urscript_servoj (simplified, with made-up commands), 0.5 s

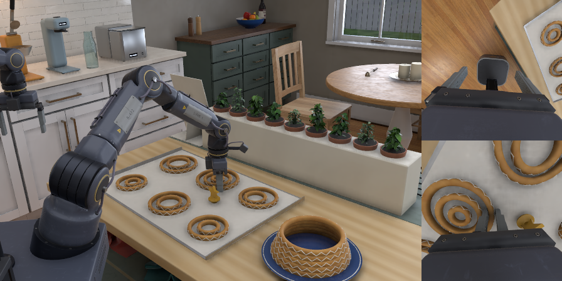R joints 18 55 -48 70 30 53 30, 452 -564 17, 0 0 -100, -100 0 0, 17. L joints -34 28 -6 88 -15 74 34, 443 49 275, 0 0 -100, 0 -100 0, 110. Torso joints 503. Base. Camera -877 -462 728, 93 -5 -37, -8 -100 -4
right: servoj([0.3061, 0.9611, -0.8371, 1.2212, 0.5214, 0.9326, 0.5238])
right: rq_move(215)
left: servoj([-0.5976, 0.4945, -0.1056, 1.5371, -0.2665, 1.2942, 0.5969])
left: rq_move(0)
set_torso([0.503])
set_base([0.000, 0.000, 0.0000])

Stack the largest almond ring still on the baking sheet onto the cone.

right: servoj([0.3078, 0.9625, -0.8349, 1.2174, 0.5189, 0.9352, 0.5179])
right: rq_move(255)
set_base([0.000, 0.000, -0.0001])
